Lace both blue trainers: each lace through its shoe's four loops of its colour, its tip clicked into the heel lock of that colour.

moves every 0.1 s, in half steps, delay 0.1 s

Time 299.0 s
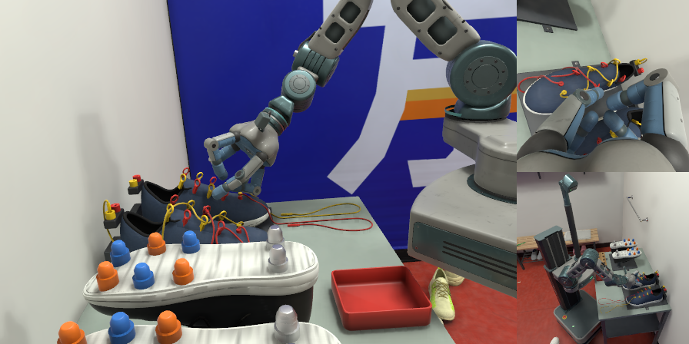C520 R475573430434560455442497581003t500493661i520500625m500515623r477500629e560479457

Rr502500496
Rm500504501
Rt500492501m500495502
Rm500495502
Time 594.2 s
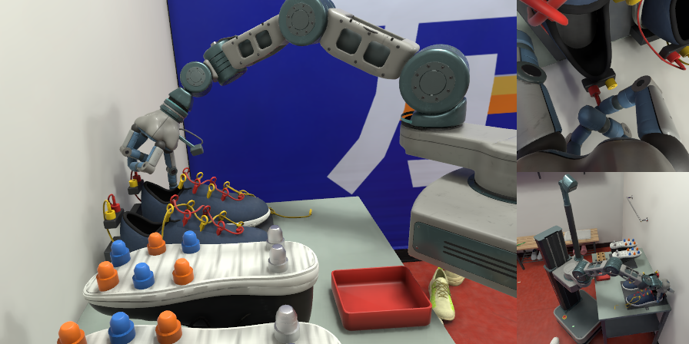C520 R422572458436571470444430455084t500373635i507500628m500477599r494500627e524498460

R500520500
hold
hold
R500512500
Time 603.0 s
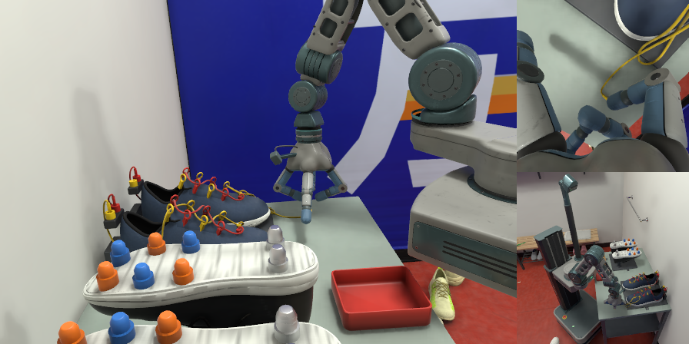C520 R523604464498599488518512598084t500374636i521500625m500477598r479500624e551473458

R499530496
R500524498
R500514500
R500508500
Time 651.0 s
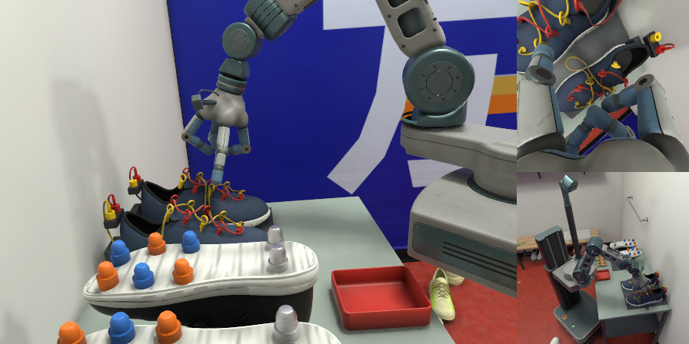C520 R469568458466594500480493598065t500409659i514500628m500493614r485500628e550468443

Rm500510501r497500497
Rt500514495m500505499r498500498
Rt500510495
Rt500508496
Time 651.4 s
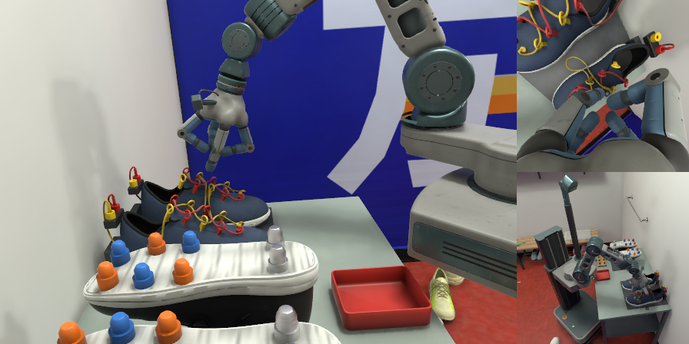C520 R469568458466594500480493598008t500492661i521500625m500519624r480500625e550468443

hold
Rt500492501m500495502
Rt500492501
Rt500489502m500495502
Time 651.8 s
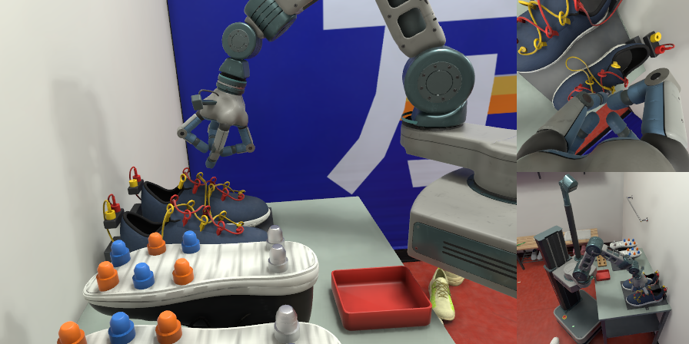C520 R469568458466594500480493598003t500498658i521500625m500520625r479500625e550468443

Rt500473509m500495502
Rt500473508m500495502
Rt500473506m500495501
Rt500476502m500494500
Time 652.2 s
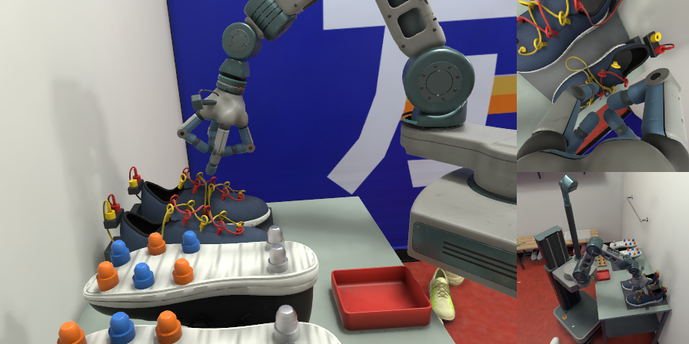C520 R469568458466594500480493598023t500472666i521500625m500514628r479500625e550468443

Rt500477501m500494498
Rt500479499m500493498
Rt500481498m500493497
Rt500483497m500493496
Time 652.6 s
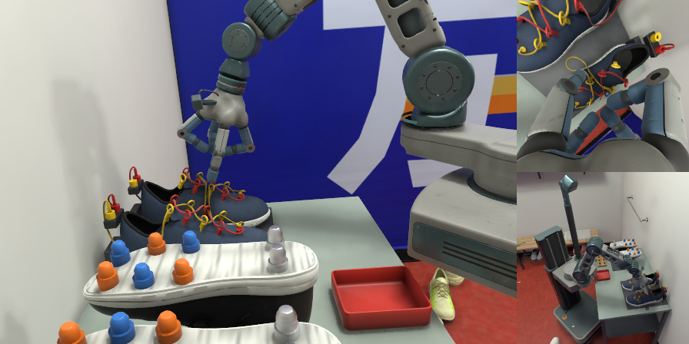C520 R469568458466594500480493598045t500443668i521500625m500507627r479500625e550468443

Rt500483496m500493495
Rt500485495m500493495
Rt500485495m500495500
Rt500485494m500494495
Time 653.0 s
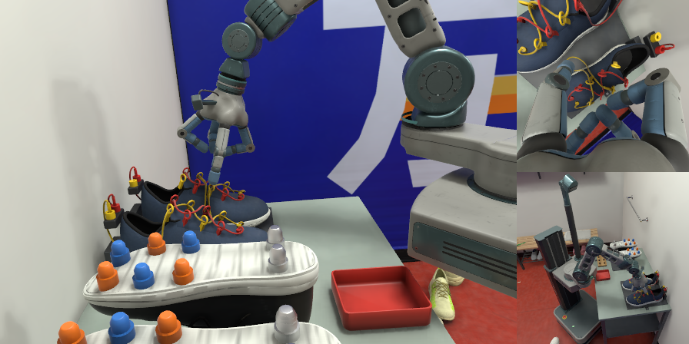C520 R469568458466594500480493598058t500421663i521500625m500498622r479500625e550468443

Rm500494494
Rm500494493
Rm500494494
Rm500494494
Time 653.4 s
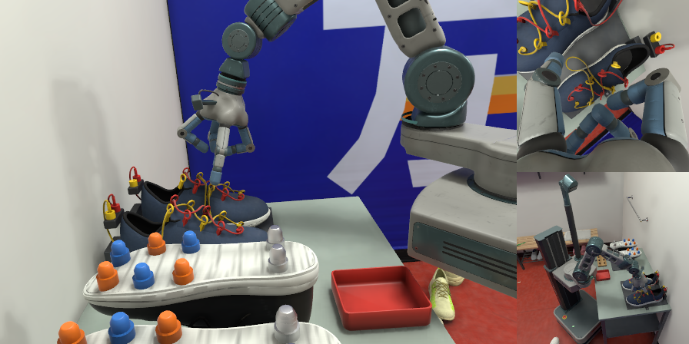C520 R469568458466594500479493598066t500407658i521500625m500492617r479500625e550468443

Rm500494494
Rm500495494
Rm500495494
Rm500495494
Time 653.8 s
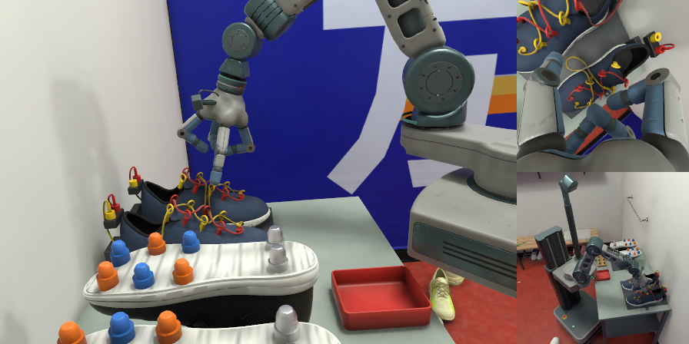C520 R469568458466594500480493598060t500406657i521500625m500485610r479500625e550468443

Rm500495494
Rm500495493
Rm500496494
R498504500500502498500
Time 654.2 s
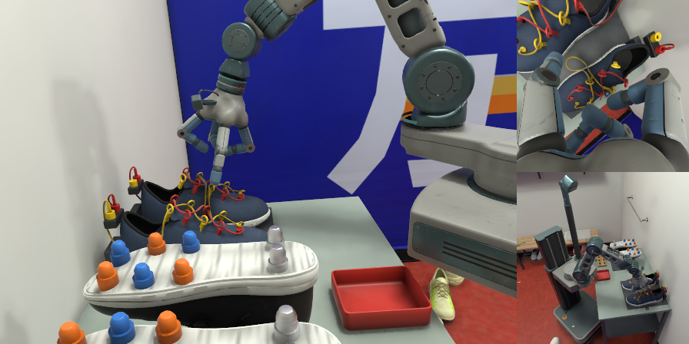C520 R469568458466594500480493598054t500406657i521500625m500479603r479500625e550468443

R494510499503504494500
R488520498505506491500
R482528498510508487500
R480532497510508483500
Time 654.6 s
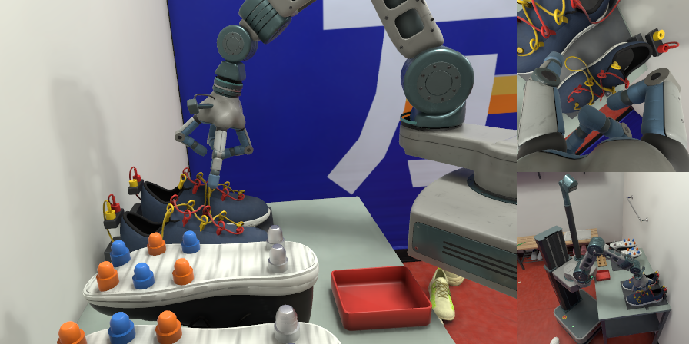C520 R468570458469595502482492598051t500406657i521500625m500477599r479500625e547469442

R480532497510508483500
R486530500508508489500
R490526501505504495500
R496522501
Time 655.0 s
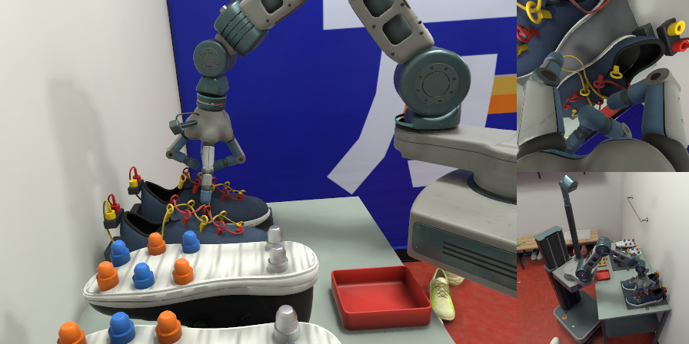C520 R464577458480597510486487598051t500406657i521500625m500477599r479500625e536474438

R496518503
R498516502
R498514502
R498512500
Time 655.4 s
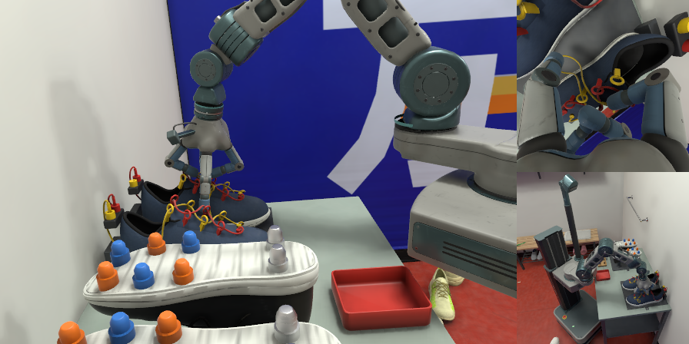C520 R463581458481598511487486598051t500406657i521500625m500477599r479500625e533476438

R498508502
hold
hold
hold
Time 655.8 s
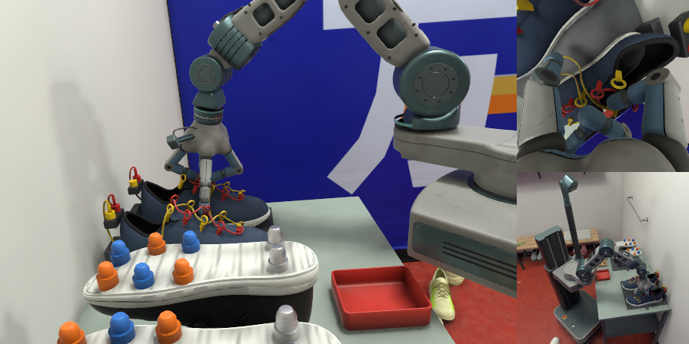C520 R462583459481597511486486598051t500406657i521500625m500477599r479500625e532477439

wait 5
Ri495500502r505500502
hold
Ri495500502r505500502
Ri495500502r505500502
Ri495500502r505500502
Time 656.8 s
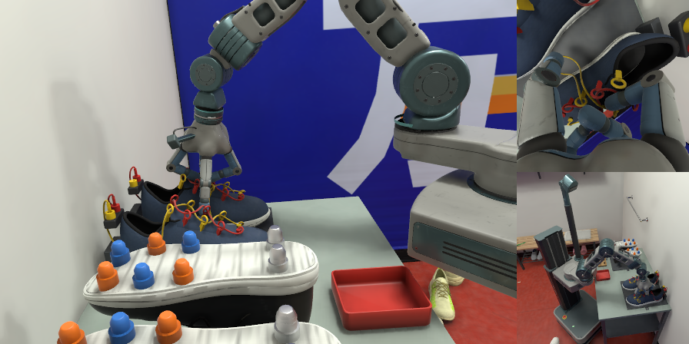C520 R463583459481597511486486598051t500406657i517500627m500477599r483500626e532477439

Ri495500501r505500501
Ri494500500r506500500
Ri494500498r506500499
Ri493500498r507500498
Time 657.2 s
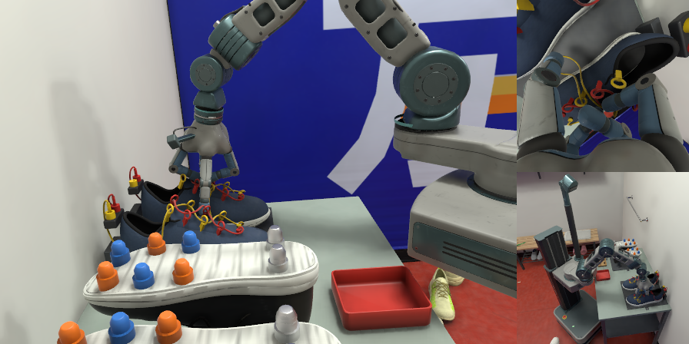C520 R463583459481597511486486598051t500406657i511500628m500477599r489500628e532477439

Ri493500497r507500497
Ri493500496r507500495
Ri493500495
hold
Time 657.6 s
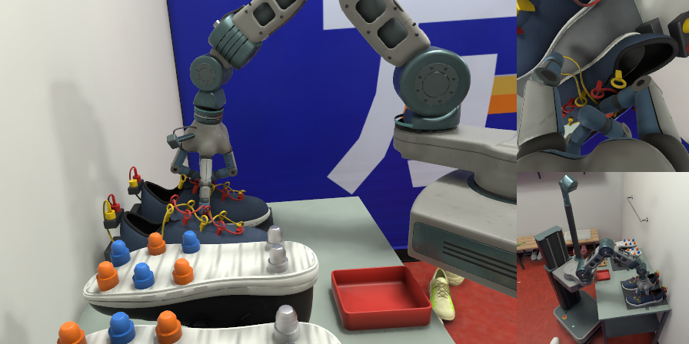C520 R463583458481597511486486598051t500406657i507500628m500477599r493500628e532477439

hold
R500500500
R500496498
R502494498
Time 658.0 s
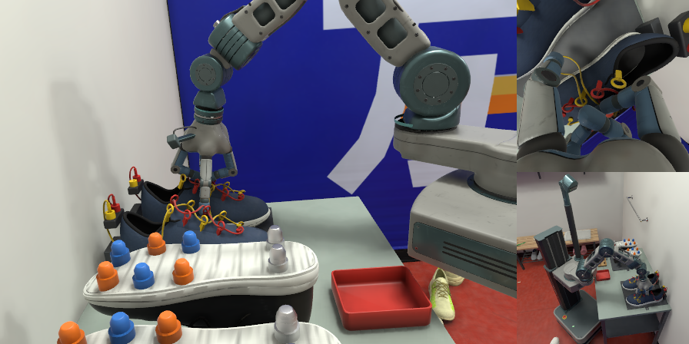C520 R463583458481597511486486598051t500406657i507500628m500477599r493500628e532477439

R502492498
R502492498
R500494498
R500496500
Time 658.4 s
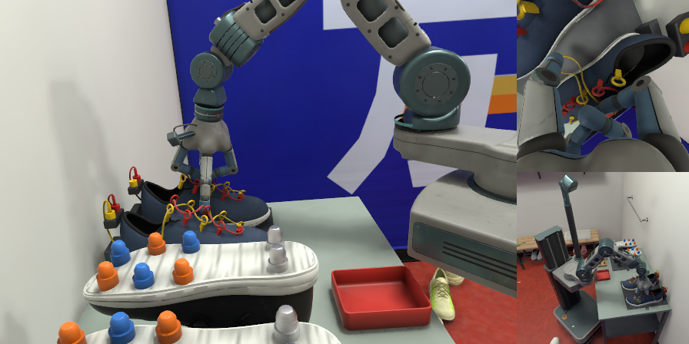C520 R463581458481597511486486598051t500406657i507500628m500477599r493500628e533476438

hold
hold
hold
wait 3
R502492498
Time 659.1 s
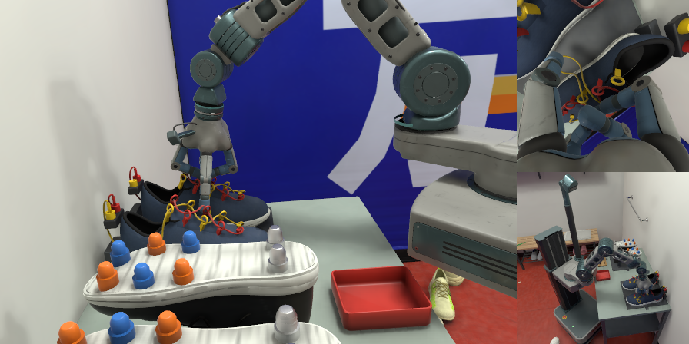C520 R463581458481597511486486598051t500406657i507500628m500477599r493500628e533476438

R504482499
R510470499497498504500
R516464500495494509500
R520460503490492515500
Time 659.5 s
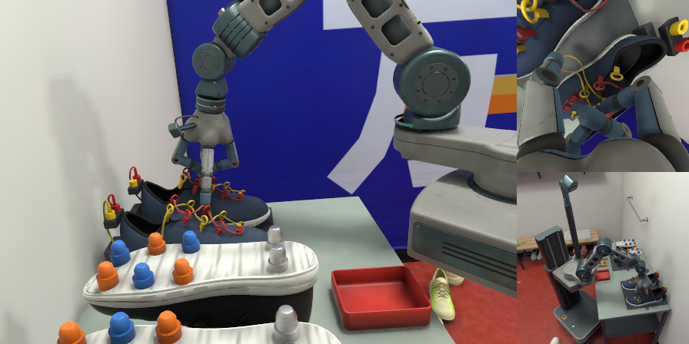C520 R464576458479597510486487598051t500406657i507500628m500477599r493500628e536474438

R522462503487490519500
R520468503490490517500
R516476502492494511500
R508488501495498505500
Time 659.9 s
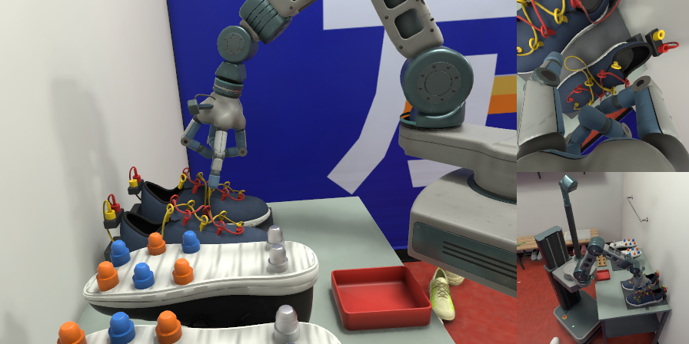C520 R468569458467594501480492598051t500406657i507500628m500477599r493500628e548469442

hold
hold
R500500500
hold
Rt500540510i512500498m500522518r488500497
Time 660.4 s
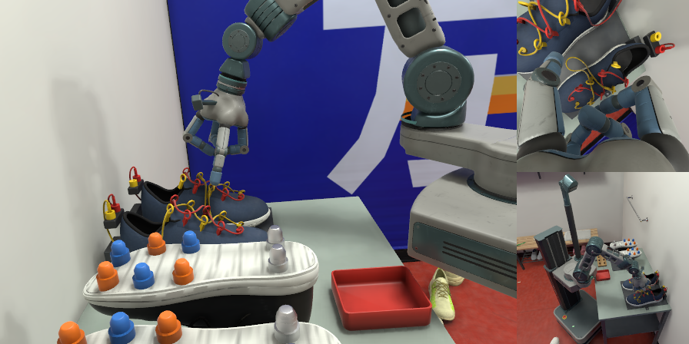C520 R469568458465594500480493598051t500406657i507500628m500477599r493500628e550468443

Rt500581505i512500497m500544529r487500497
Rt500581499m500540524
Rt500551492i505500497m500527513r493500498
Ri504500498m500510501r497500499
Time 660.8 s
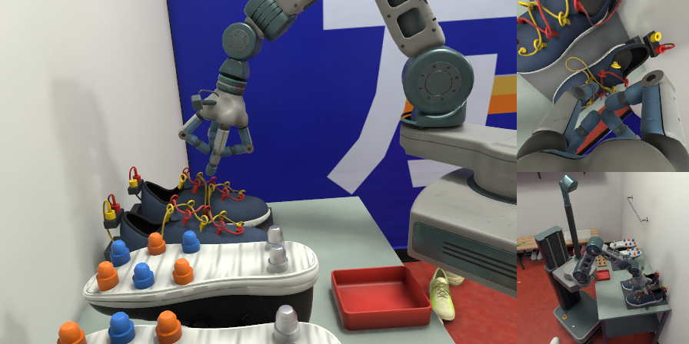C520 R469568458466594500480493598010t500485663i518500626m500513625r481500626e550468443

Rt500510496m500504499
Ri502500500m500502498
hold
hold
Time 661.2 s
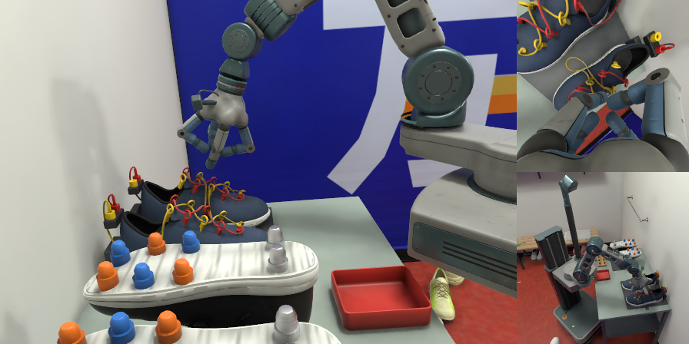C520 R469568458466594500480493598002t500500658i521500624m500520625r479500625e550468443

Rt500492501m500495502
hold
Rt500489502m500495502
Rt500473509m500495502
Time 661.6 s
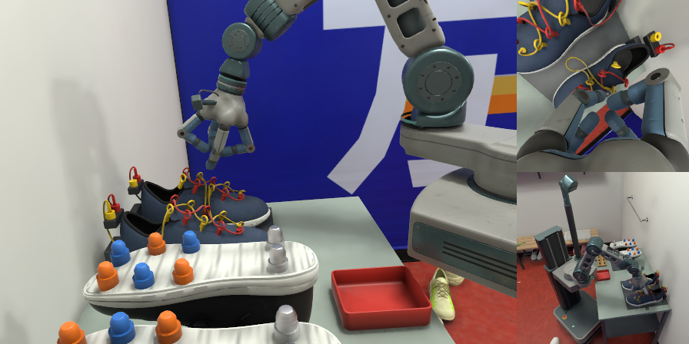C520 R469568458466594500480493598005t500493659i521500624m500517626r479500625e550468443

Rt500473508m500495502
Rt500473506m500495501
Rt500477502m500494500
Rt500477501m500494498
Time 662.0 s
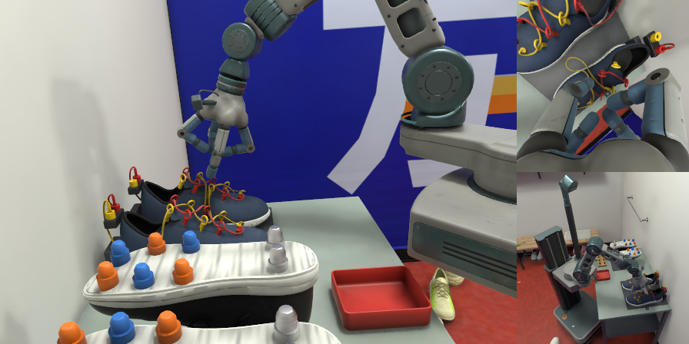C520 R469568458466594500480493598030t500462667i521500624m500511628r479500625e550468443

Rt500479499m500493497
Rt500481498m500493496
Rt500482497m500493496
Rt500482496m500493496
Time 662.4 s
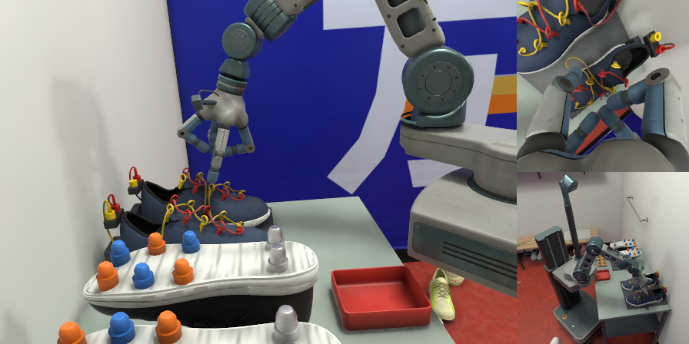C520 R469568458466594500480493598049t500435667i521500624m500503625r479500625e550468443

Rt500483495m500495500
Rt500484494m500494497
Rt500485494m500494494
Rm500493493
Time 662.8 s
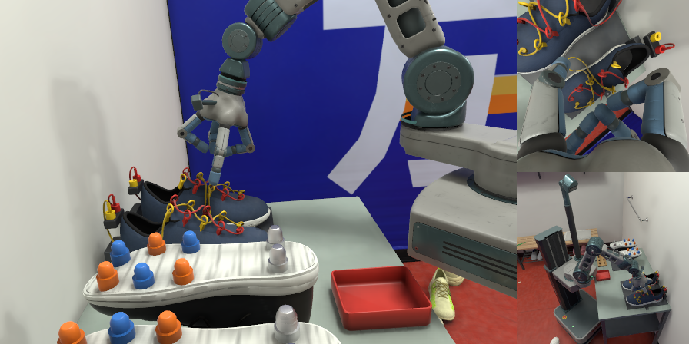C520 R469568458466594500480493598063t500414661i521500624m500496622r479500625e550468443

Rm500494493
Rm500494494
Rm500494494
Rm500494494
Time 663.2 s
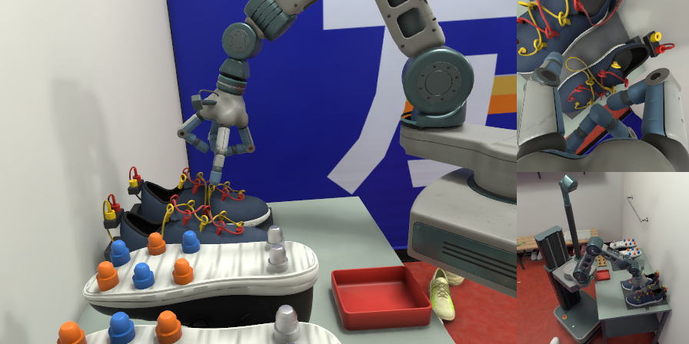C520 R469568458466594500480493598063t500407658i521500624m500489614r479500625e550468443

Rm500495494
Rm500495494
Rm500495494
Rm500495494
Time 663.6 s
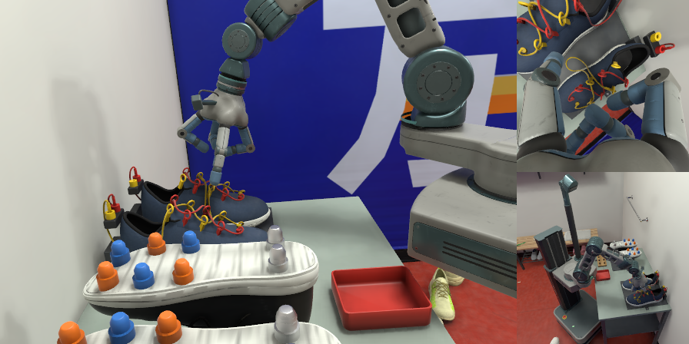C520 R469568458466594500480493598057t500406657i521500624m500482607r479500625e550468443

Rm500495493
Rm500496494
R494508499504502499500
R490516501509504495500
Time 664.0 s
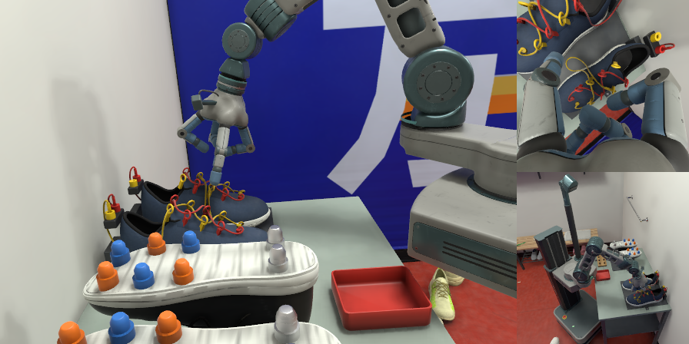C520 R469568458466594500480493598052t500406657i521500624m500477600r479500625e550468443

R482524498515508492500
R480530495519512490500
R480534495520514488500
R480532497518512488500
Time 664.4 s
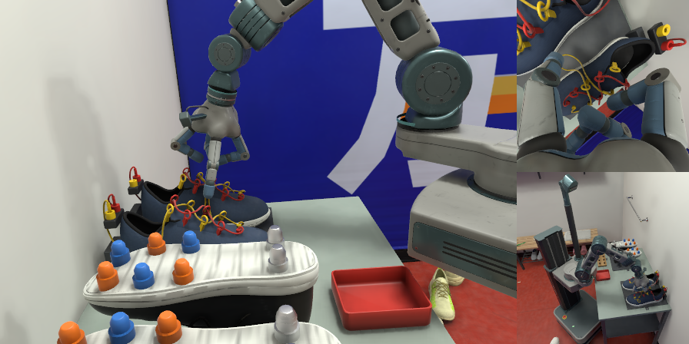C520 R465574458472595513486483598051t500406657i521500624m500476598r479500625e543470439

R484530502513508494500
R490526503508504497500
R495520505
R496518503
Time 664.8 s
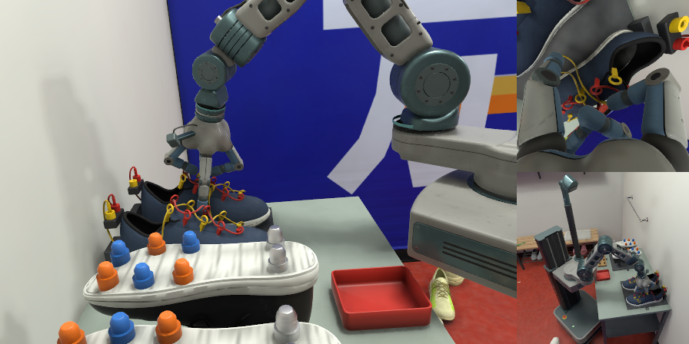C520 R462580458477595521490476597051t500406657i521500624m500476598r479500625e534474434

R496514503
R498512502
R498508502
R500506502
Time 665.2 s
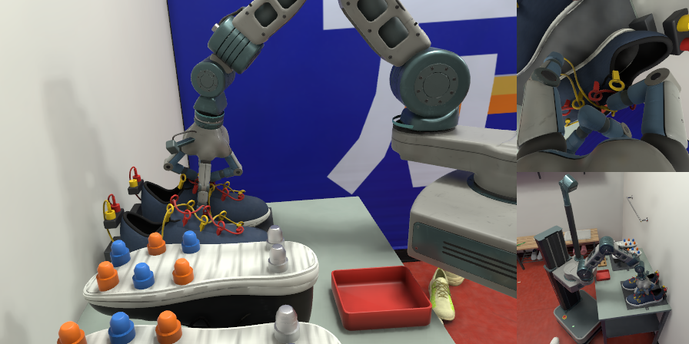C520 R462583459477595522490476596051t500406657i521500624m500476598r479500625e532475434

hold
R500502500
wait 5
Ri495500502r505500502
hold
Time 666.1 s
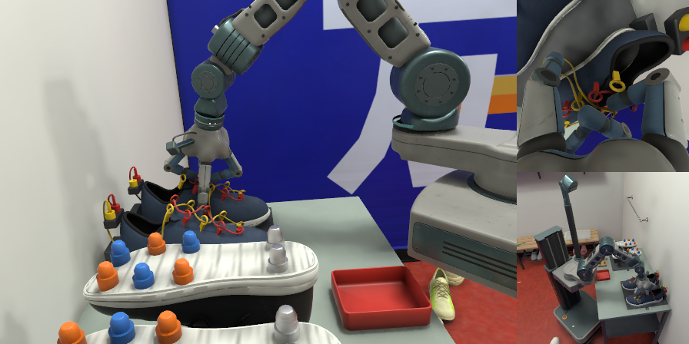C520 R462583459477595522490476596051t500406657i520500624m500476598r479500625e531476435

Ri495500502r505500502
Ri495500502r505500502
Ri495500502r505500502
Ri495500501r505500501
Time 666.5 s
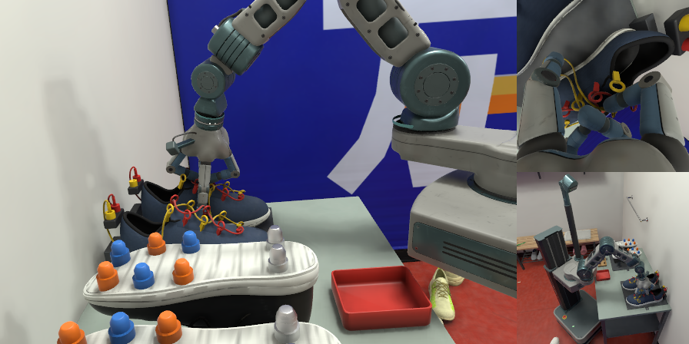C520 R462583459477595522490476596051t500406657i513500625m500476598r485500628e531476434

Ri495500501r506500500
Ri495500501r506500499
Ri494500500r506500498
Ri495500501r507500497
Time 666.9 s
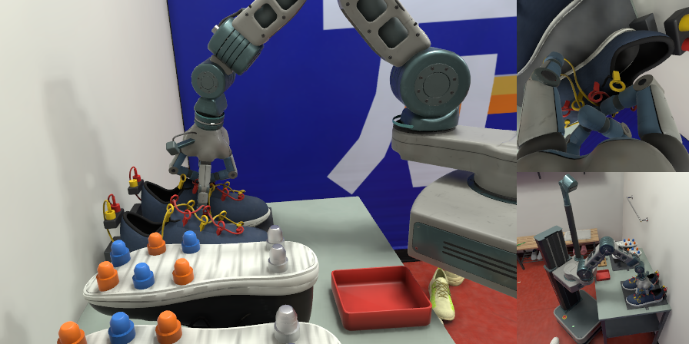C520 R462583459477595522490476596051t500406657i508500626m500476598r490500629e531476434

Ri495500501
Ri494500499
Ri493500496
R500502500i493500495
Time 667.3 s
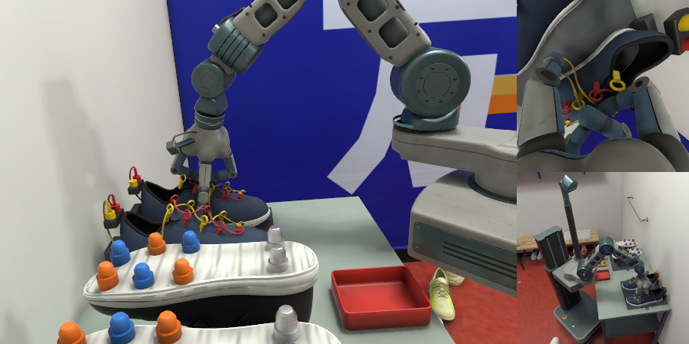C520 R462583459477595522490476596051t500406657i504500627m500476598r491500630e531476434

R500500500i493500494
R500496498
R500494498
R503492496
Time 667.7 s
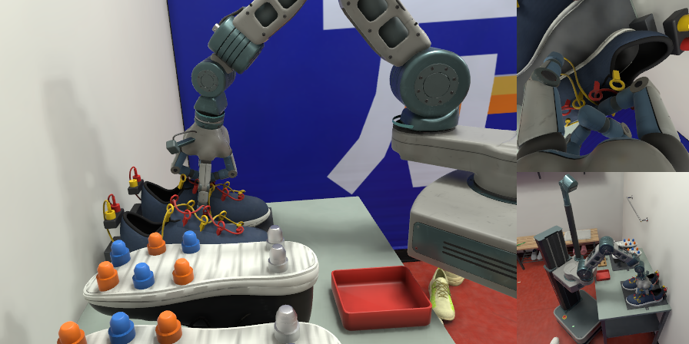C520 R462582459477595522490476596051t500406657i504500627m500476598r491500630e532475434

hold
R502496500
hold
hold
R500500500
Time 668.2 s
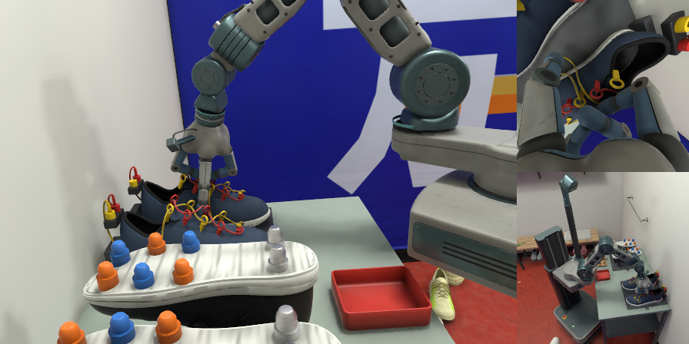C520 R462581459477595522490476596051t500406657i504500627m500476598r491500630e532475434

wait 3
R502494498
R504486497
R506476497498496502500
R510470497494492503500
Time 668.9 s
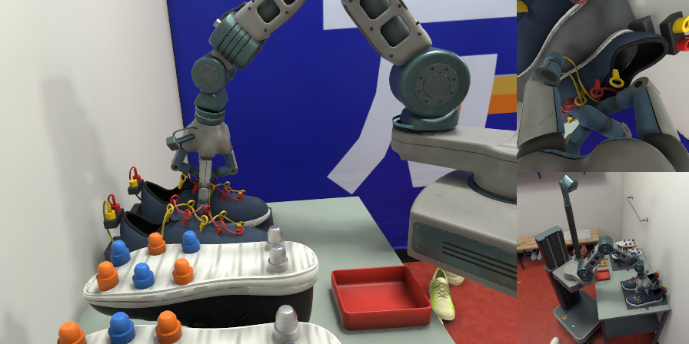C520 R463580458477595522490476596051t500406657i504500627m500476598r491500630e533474434

R516468500487486506500
R518468502483478508500
R520470505481474510500
R520470505481476510500
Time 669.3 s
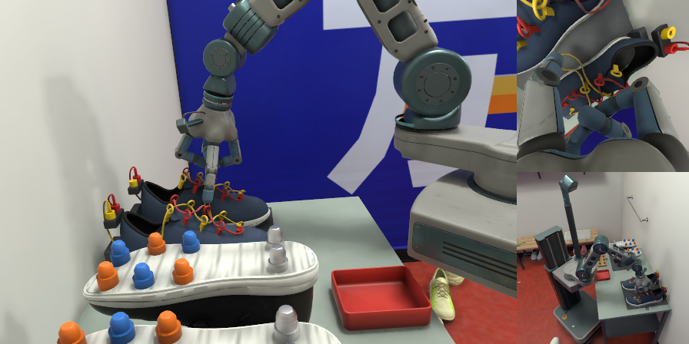C520 R465574458471595512481483597051t500406657i504500627m500476598r491500630e542470438

R516476504483480506500
R512482502487486504500
R504490501494492503500
hold
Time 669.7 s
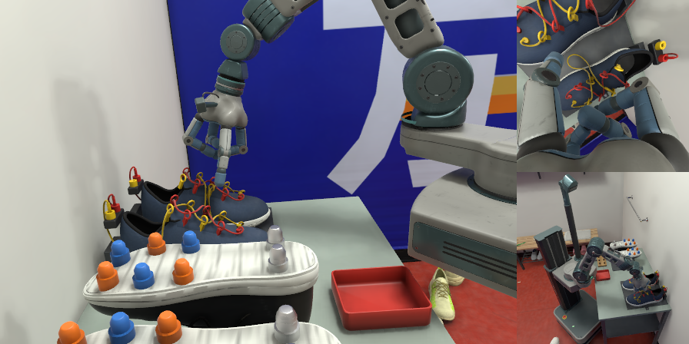C520 R468568458466594496467492594051t500406657i504500627m500476598r491500630e549469444

R500500500
hold
Rt500520507i505500497m500511510r495500495
Rt500561509i516500498m500535524r490500496
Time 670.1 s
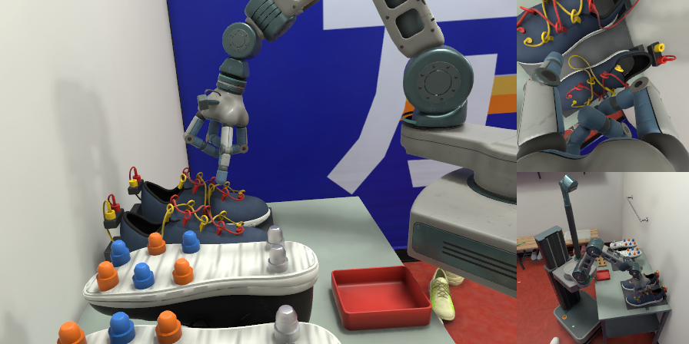C520 R469568458466594495466493594051t500407658i504500627m500476599r491500630e550469445

Rt500589499m500538523
Rm500530516r494500498
Ri504500499m500515506r495500498
Ri503500499m500506501
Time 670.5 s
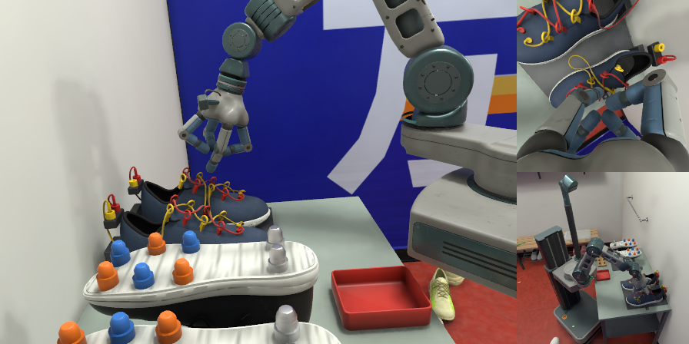C520 R469568458466594495466493594000t500494660i519500625m500513623r482500626e550469445

Rt500503498i501500499m500506501r498500499
hold
hold
Rt500492501m500495502
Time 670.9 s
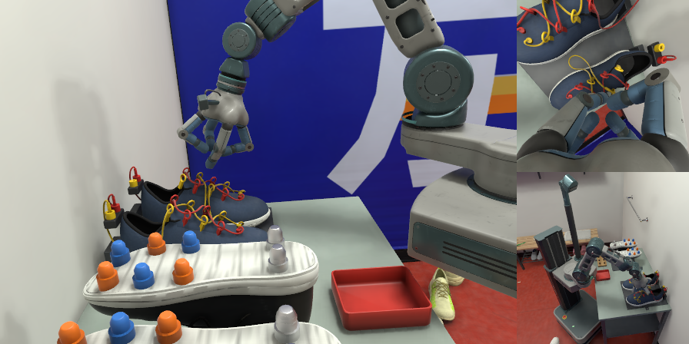C520 R469568458466594495466493594001t500500657i521500624m500520624r479500625e550469445

Rm500495502
Rt500491500m500495502
Rt500473509m500495502
Rt500473509m500495501
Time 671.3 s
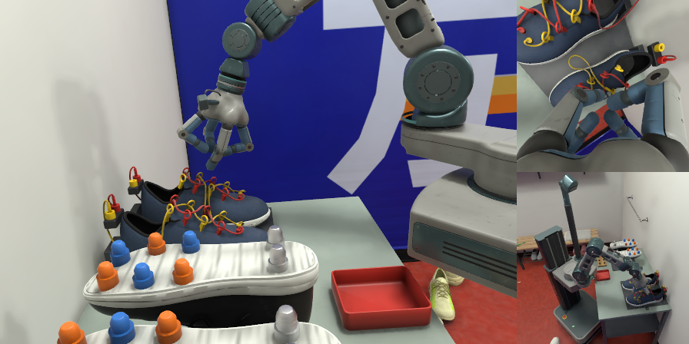C520 R469568458466594495466493594006t500490658i521500624m500515626r479500625e550469445

Rt500473507m500495501
Rt500475503m500494500
Rt500477501m500494499
Rt500479499m500493498
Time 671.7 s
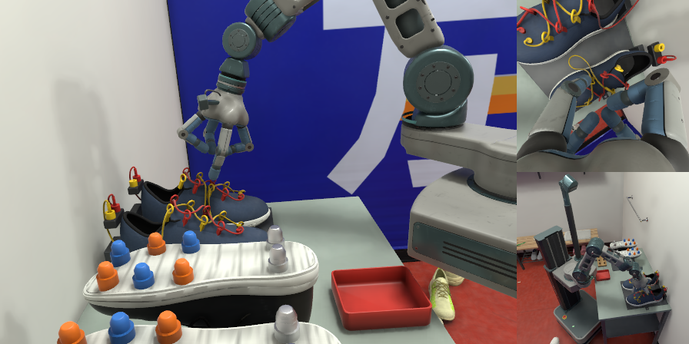C520 R469568458466594495466493594036t500454668i521500624m500509627r479500625e550469445

Rt500483498m500493496
Rt500483497m500493496
Rt500482496m500493495
Rt500483495m500495500
